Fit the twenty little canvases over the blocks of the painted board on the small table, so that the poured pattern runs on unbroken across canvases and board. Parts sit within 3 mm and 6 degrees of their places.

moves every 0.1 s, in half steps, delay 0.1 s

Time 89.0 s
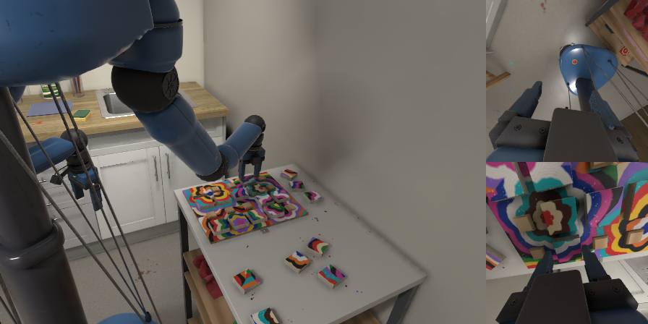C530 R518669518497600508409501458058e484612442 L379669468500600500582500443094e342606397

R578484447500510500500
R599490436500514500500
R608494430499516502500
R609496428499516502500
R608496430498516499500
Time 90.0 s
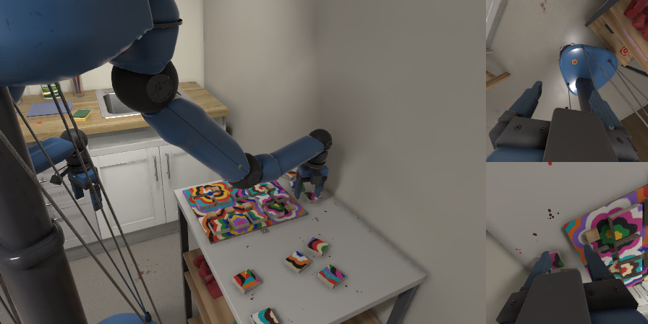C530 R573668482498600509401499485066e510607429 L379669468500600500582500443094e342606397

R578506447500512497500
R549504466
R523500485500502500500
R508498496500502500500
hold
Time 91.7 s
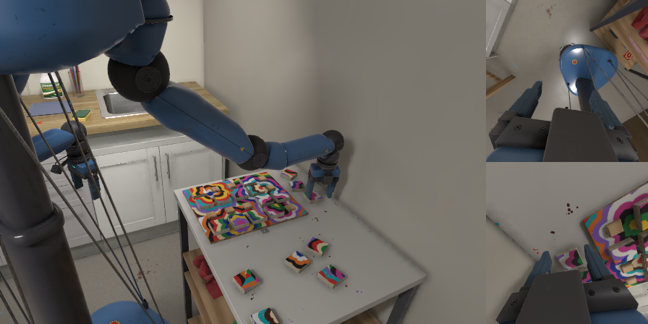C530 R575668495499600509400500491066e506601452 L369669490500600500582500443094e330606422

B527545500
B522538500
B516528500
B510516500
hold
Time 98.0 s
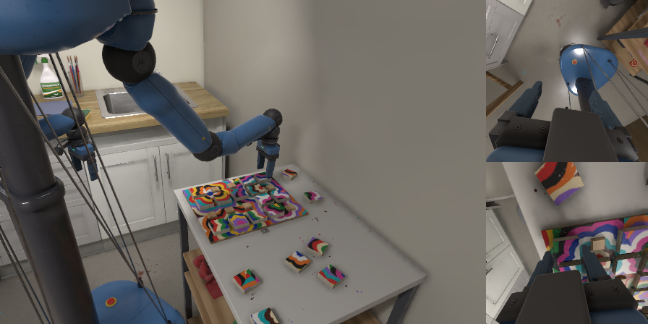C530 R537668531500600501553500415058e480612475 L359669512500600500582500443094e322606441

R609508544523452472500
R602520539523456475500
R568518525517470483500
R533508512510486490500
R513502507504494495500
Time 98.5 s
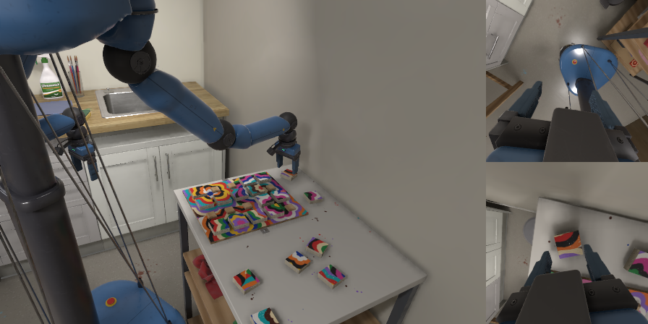C530 R558672540515597519577501437065e489605477 L359669512500600500582500443094e322606441

R505500504502498497500
hold
hold
hold
R500518500
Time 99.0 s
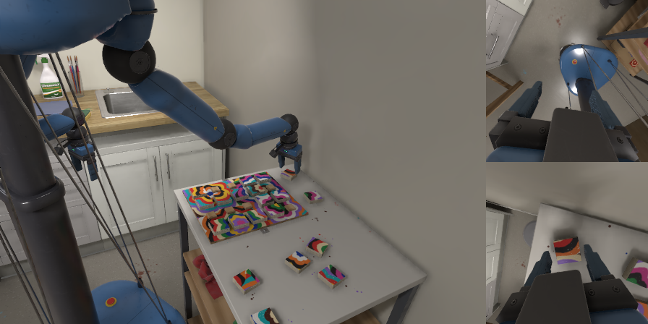C530 R560672540516597520578500438065e489605477 L359669512500600500582500443094e322606441

R500534500
R498532499
R500520500
R500510500
hold
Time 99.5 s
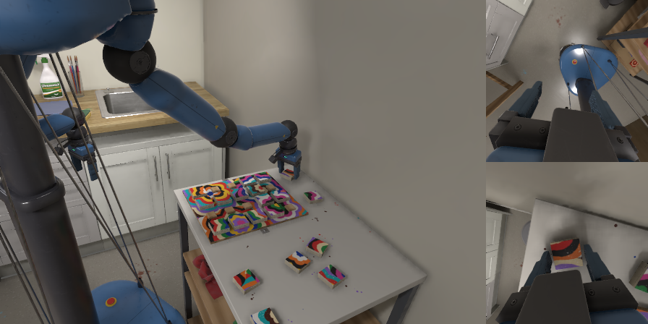C530 R560678540516597520578500438065e490603478 L359669512500600500582500443094e322606441

hold
R500498500500500500460
R500500500500500500460
R500500500500500500460
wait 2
R500498500500500500460
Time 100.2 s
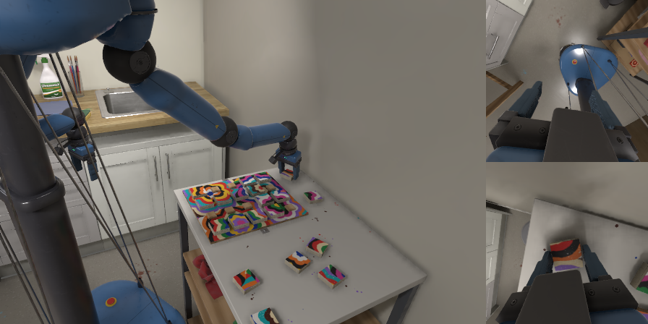C530 R560679540516597520578500438053e490603478 L359669512500600500582500443094e322606441

R500498500500500500490
R500500500500500500490
R500500500500500500490
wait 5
R500494500 L500494500
R500482500e502482501 L500482500e500482500
R498470499e502464501 L500470500e500466500
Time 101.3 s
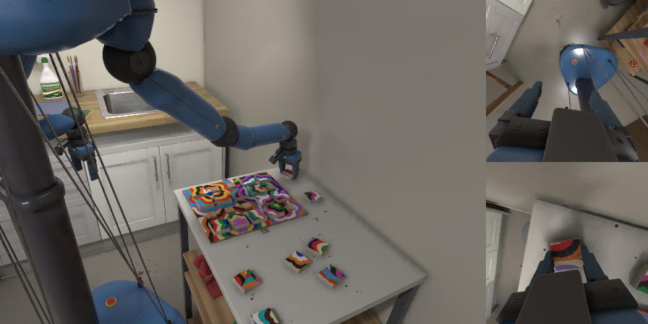C530 R560678540516597520578500438053e490602478 L359668512500600500582500443094e322605441

R500464500e502460501 L498468499e500462500
R498474499e502472501 L498476499e500474500
L500488500
hold
hold
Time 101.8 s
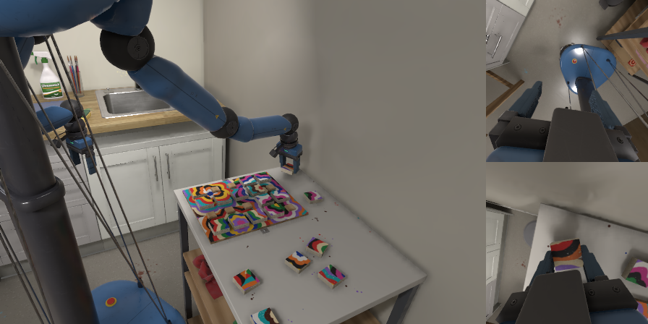C530 R559672540516597520578500438053e490596478 L359662512500600500582500443094e322599441

hold
hold
R491490491500506500500
R481480482500514500500
R461480465500528500500
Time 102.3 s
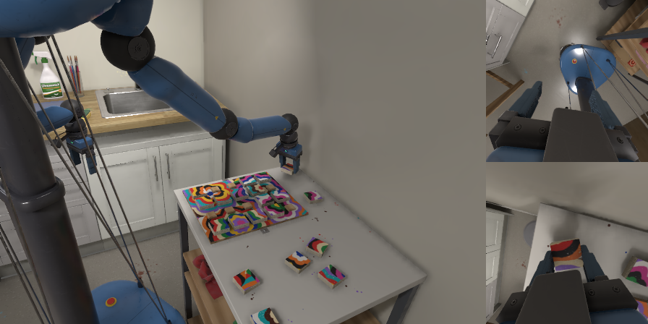C530 R558670539517597520576500435053e487600476 L359662512500600500582500443094e322599441

R444482447500540500500
R429484434500552500500
R414488421499564502500
R404494408499574502500
R399496405500576500500
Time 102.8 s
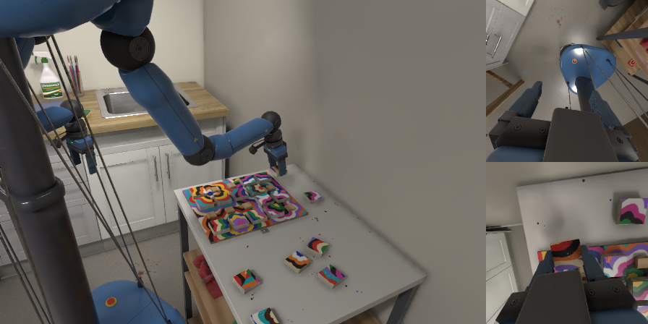C530 R540666522524597510538500407053e465618460 L359662512500600500582500443094e322599441

R397498403500576500500
R398500402499578502500
R398502402499578502500
R397504403499578502500
R400506403499578502500
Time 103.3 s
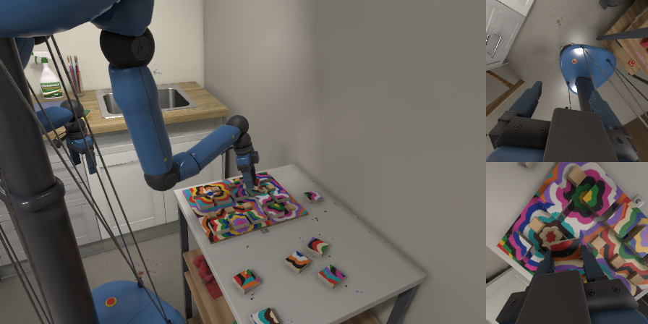C530 R512665495525597492466501406053e443624440 L359662512500600500582500443094e322599441

R400508403499578502500
R404512408499574502500
R414522418500564500500
R432524436500550500500
R460516463499530502500
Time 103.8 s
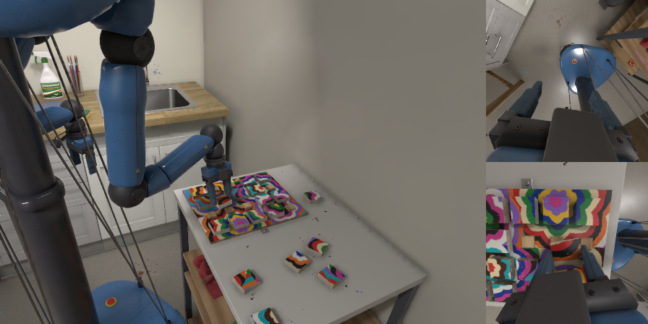C530 R486669470514597479415501447053e427622420 L359662512500600500582500443094e322599441

R483508485499514502500
R496504495
R498502499500502500500
hold
hold
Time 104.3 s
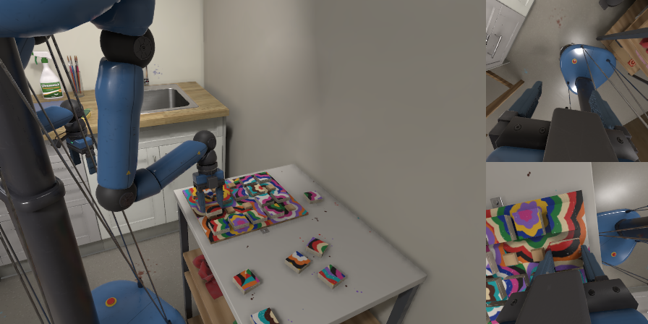C530 R483670467512597477410500456053e426622419 L359662512500600500582500443094e322599441

R498514499
R498528499
R500530500
R500522500500500500510
R500512500500500500505
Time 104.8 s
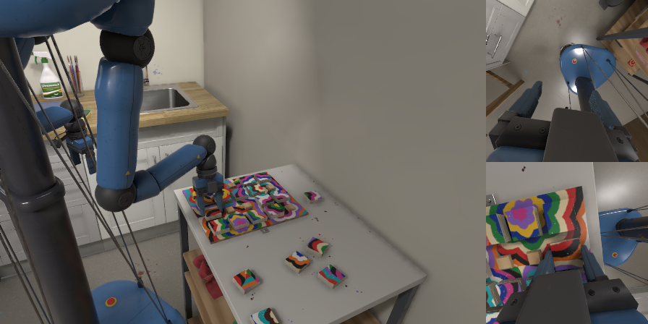C530 R482676467511597477410500456053e425622418 L359662512500600500582500443094e322599441

hold
hold
hold
hold
hold
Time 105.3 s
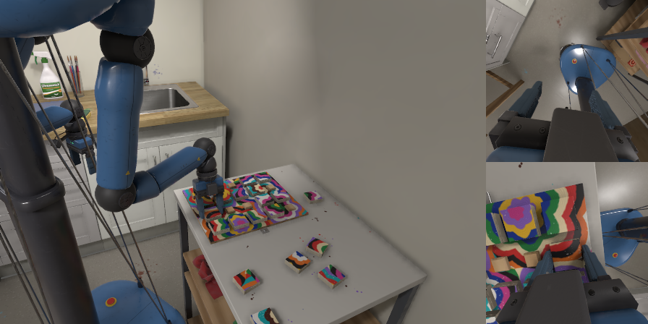C530 R482677467511597477410500456058e425622418 L359662512500600500582500443094e322599441

R500476500
R501456498
R511460495499492504500
R524474488499482509508
R548482468501464513500
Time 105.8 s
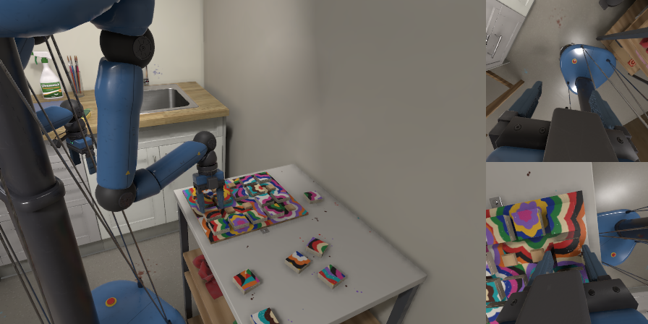C530 R484669466510597477412498452058e425622421 L359662512500600500582500443094e322599441

R568484450504446518500
R573488437509440519500
R564492428513440517500
R559494422513438517500
R553498417514436515500
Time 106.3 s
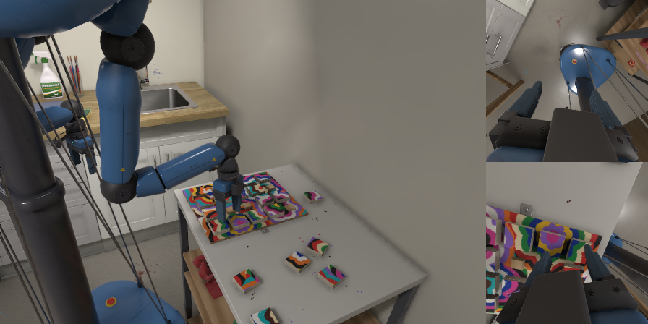C530 R501666450503599489448492415066e426623432 L359662512500600500582500443094e322599441

R546504410515436511500
R539508402514434508500
R529510395513432507500
R519512388510428503500
R512516385506426499500
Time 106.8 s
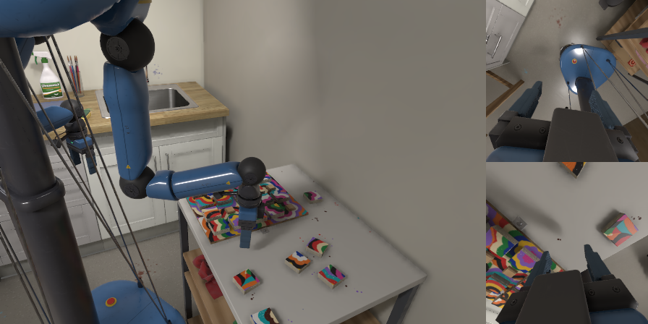C530 R512668420496600504516504401066e438624436 L359662512500600500582500443094e322599441

R503522391501428496500
R496522406495438494500
R495514439492462494500
R496506472494482495500
R499504492497492498500
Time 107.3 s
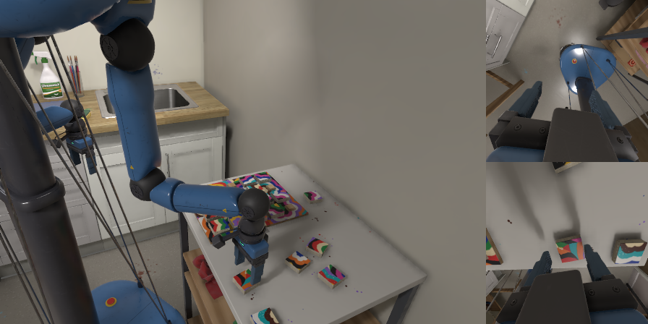C530 R512672400499600501557501418066e441624435 L359662512500600500582500443094e322599441

hold
R501500498
hold
hold
hold
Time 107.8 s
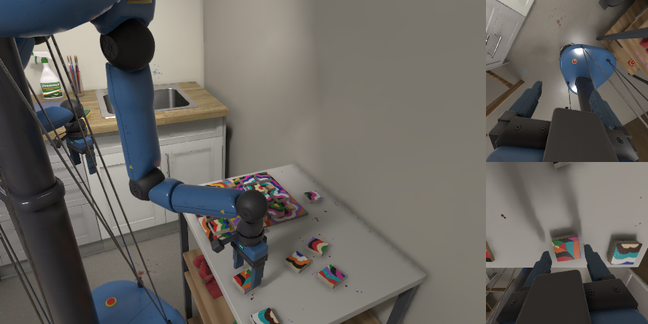C530 R512673399500600500559500419066e441624435 L359662512500600500582500443094e322599441

R500516500
R500532500
R500532500500498500500
R500524500500498500460
R500512500500500500460
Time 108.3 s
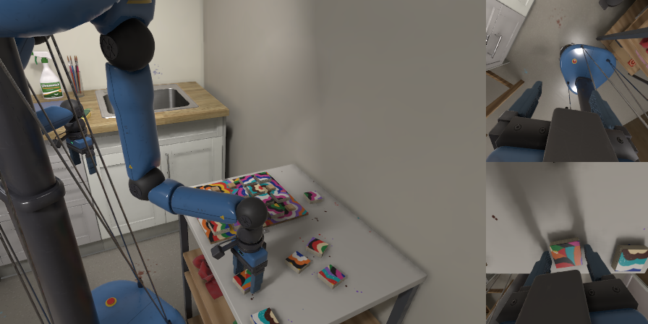C530 R512679399500600500560500420065e441624435 L359662512500600500582500443094e322599441

R500502500500500500460
R500498500500500500460
R500498500500500500490
R500500500500500500490
R500496500500500500490
R500478500
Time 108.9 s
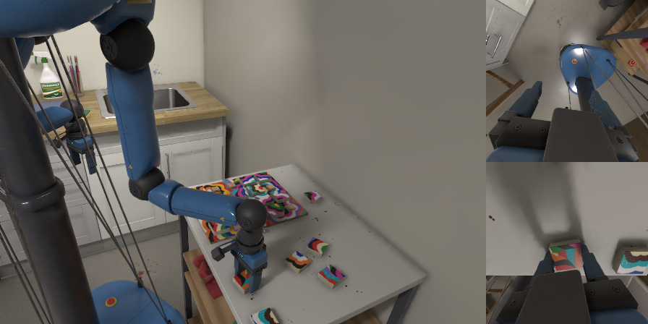C530 R512679399500600500560500420053e441624435 L359662512500600500582500443094e322599441

R500462503
R500462510500496500500
R501470526500488500500
R501478560500472500500
R502484593500456500500
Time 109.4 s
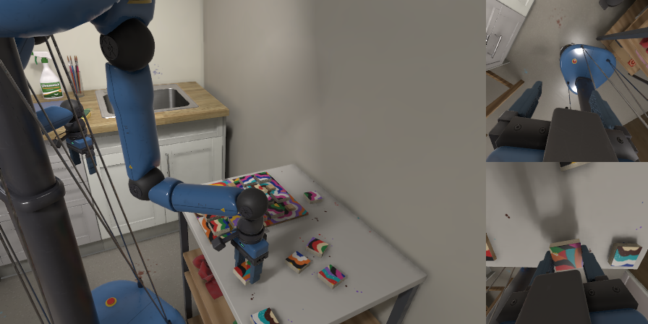C530 R512670406500600500568500427053e439624436 L359662512500600500582500443094e322599441

R501486614500446500500
R503486623503440500500
R503484626503438500500
R503486628502438501500
R503492628502438501500
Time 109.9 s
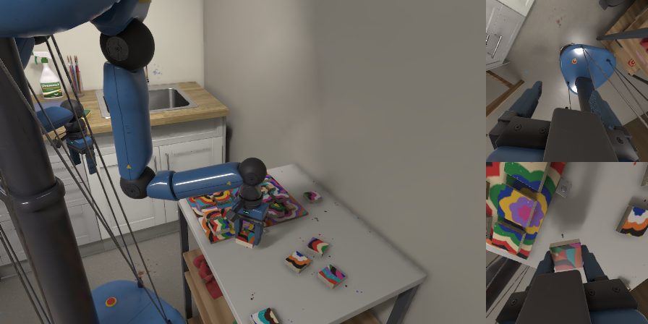C530 R513667436500600499595500469053e435624436 L359662512500600500582500443094e322599441

R505500627503440500500
R503504628503440500500
R503508626502440501500
R504518614502446501500
R504526594503454500500
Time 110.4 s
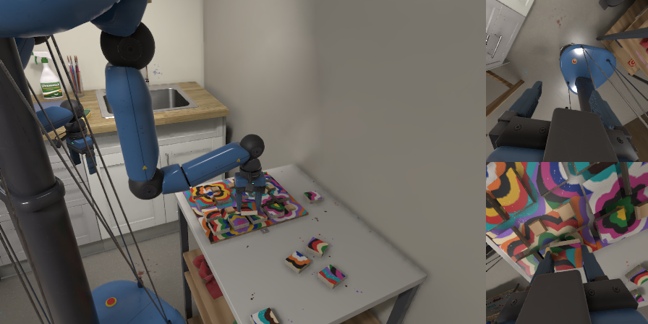C530 R514668470500600499597500525053e444624438 L359662512500600500582500443094e322599441

R503520561503470500500
R502508528503486500500
R502502511
R501500506500498500500
hold
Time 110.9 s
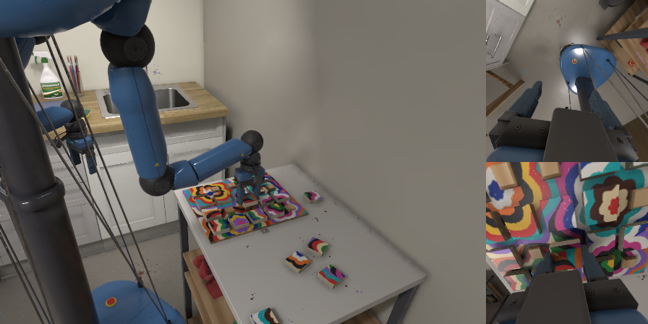C530 R514671482500600500590500543053e447624440 L359662512500600500582500443094e322599441

R500500500
hold
hold
R498516499
R498530499
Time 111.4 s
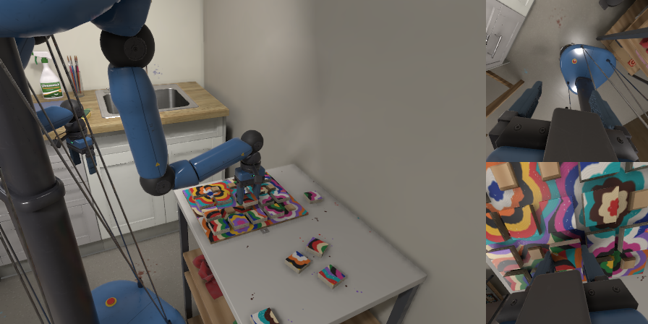C530 R514672482500600500590500544053e447624440 L359662512500600500582500443094e322599441

R500530500
R499522502501500498510
R499512502500500500505
R500504500
hold
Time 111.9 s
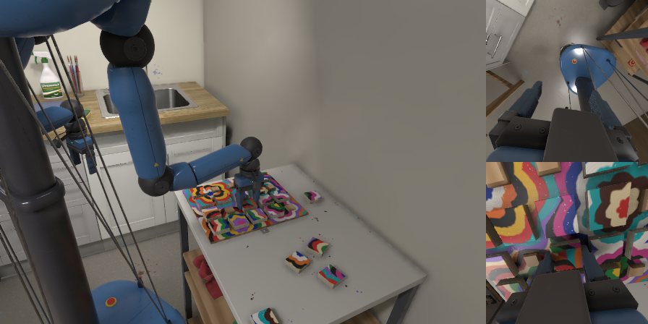C530 R514677482500600500590500544057e446624440 L359662512500600500582500443094e322599441

hold
hold
hold
hold
R500476500
